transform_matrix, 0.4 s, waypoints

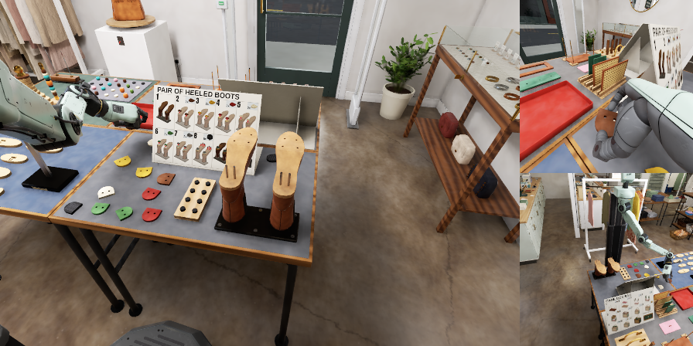R 746 363 91, 43 25 -87, 52 -86 0, 31, tips 22 22 132, 21 90 134, 8 54 77, -13 51 69. Base. Camera -103 -450 714, 73 21 -65, 29 -96 1
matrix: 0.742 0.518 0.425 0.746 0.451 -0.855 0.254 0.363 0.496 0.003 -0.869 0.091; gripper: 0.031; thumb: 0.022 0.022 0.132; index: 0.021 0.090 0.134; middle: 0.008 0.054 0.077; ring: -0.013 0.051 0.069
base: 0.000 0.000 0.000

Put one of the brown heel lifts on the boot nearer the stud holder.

matrix: 0.743 0.518 0.425 0.745 0.451 -0.856 0.254 0.363 0.495 0.003 -0.869 0.126; gripper: 0.016; thumb: 0.022 0.029 0.131; index: 0.022 0.083 0.132; middle: 0.008 0.054 0.076
